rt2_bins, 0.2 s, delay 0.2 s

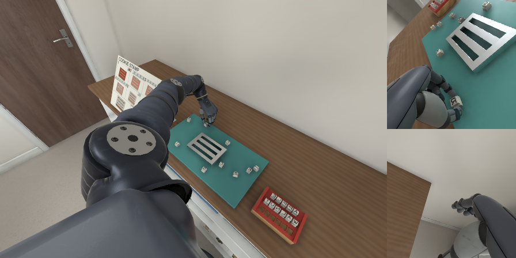R 486 -199 471, 0 0 -100, 100 0 0, 96, tips 15 -12 123, 21 106 124, 4 106 125, -13 107 122, -28 104 102. L 473 563 30, 0 0 -100, -15 99 0, 10, tips 15 -29 124, 16 -65 126, 6 -43 74, -10 -40 66, -21 -39 59. Base. Head 59 47. Camera 91 68 652, 35 58 -73, 85 -52 0

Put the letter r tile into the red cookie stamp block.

0 128 128 128 128 128 128 0 128 128 128 128 128 128 128 128 128 128 128 128 128 128 128 128 128 128 128 128 128 248 128 126 128 128 130 128 128 128 128 128 128 128 128 128 128 128 128 128 128 128
